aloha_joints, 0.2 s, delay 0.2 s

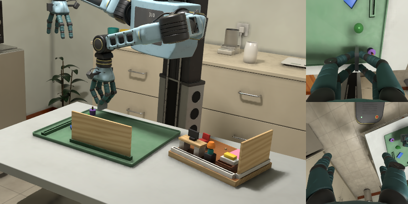R joints 119 51 -99 107 -68 98 146, 432 -198 294, 0 0 -100, 0 100 0, 112, tips 19 -66 131, 19 66 131, -19 66 131, -19 -66 131. L joints 97 37 -111 115 -92 72 5, 401 99 79, 1 -1 -100, 30 -95 1, 3, tips 19 9 130, 19 -10 131, -19 -10 131, -19 9 131. Torso joints 705. Base. Camera 1240 1401 577, -61 -73 -31, -78 63 6
[1.692, 0.640, -1.930, 2.003, -1.608, 1.259, 0.090, 0.03, 0.019, 0.009, 0.130, 0.019, -0.010, 0.131, -0.019, -0.010, 0.131, -0.019, 0.009, 0.131, 2.080, 0.892, -1.724, 1.876, -1.195, 1.709, 2.556, 1.00, 0.019, -0.066, 0.131, 0.019, 0.066, 0.131, -0.019, 0.066, 0.131, -0.019, -0.066, 0.131, 0.705, 0.000, 0.000, 0.000]

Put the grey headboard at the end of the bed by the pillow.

[1.843, 1.037, -1.893, 2.176, -1.508, 1.415, 0.051, 0.00, 0.019, -0.003, 0.125, 0.019, 0.009, 0.121, -0.019, 0.010, 0.121, -0.019, -0.010, 0.121, 2.077, 0.894, -1.726, 1.879, -1.198, 1.706, 2.557, 1.00, 0.019, -0.066, 0.131, 0.019, 0.066, 0.131, -0.019, 0.066, 0.131, -0.019, -0.066, 0.131, 0.706, 0.000, 0.000, 0.000]
